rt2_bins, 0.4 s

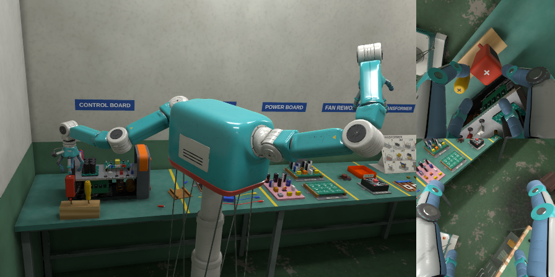R 329 -453 792, 67 9 -74, -31 -87 -38, 126, tips 0 -73 123, 72 0 123, 0 72 123, -72 0 123. L -403 608 262, 0 -1 -100, -89 45 0, 58, tips 0 36 123, 35 0 123, 0 -36 123, -36 0 123. Base. Camera -954 -1001 1011, 63 70 -32, 76 -65 8

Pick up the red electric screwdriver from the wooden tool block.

0 128 128 128 128 128 128 0 128 128 128 128 128 128 128 128 128 128 128 128 126 128 120 128 128 126 138 128 128 128 128 128 128 128 128 128 128 128 128 128 128 128
